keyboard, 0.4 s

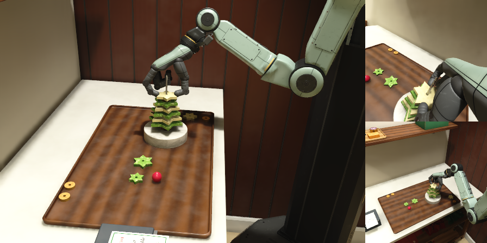R -31 476 1040, 2 96 -29, -100 0 -8, 27, tips 22 25 129, 22 88 130, 8 55 75, -13 51 67. Base. Camera 624, 2 47 88, 100 -4 0

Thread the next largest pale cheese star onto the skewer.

> d1 r22 w7 e6 z5 thumb -1 -4 3 index -1 4 4 middle 0 -1 6 ring 0 0 5
